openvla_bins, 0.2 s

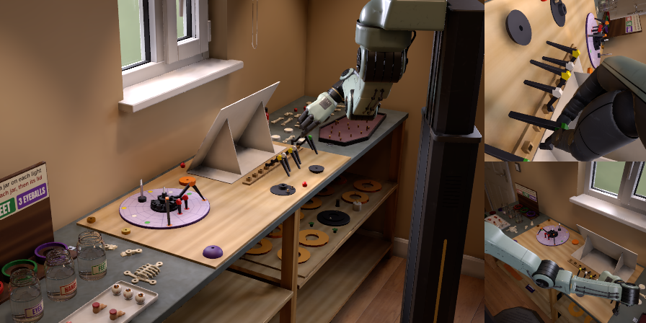R 237 -110 2618, -52 61 59, -52 32 -79, 0, tips 20 46 148, 22 68 150, 8 52 85, -13 48 75. Base. Camera 979, 1 -93 -37

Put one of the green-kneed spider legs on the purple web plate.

121 121 115 128 135 128 0 128 128 128 128 128 128 128 128 126 128 128 127 128 128 128
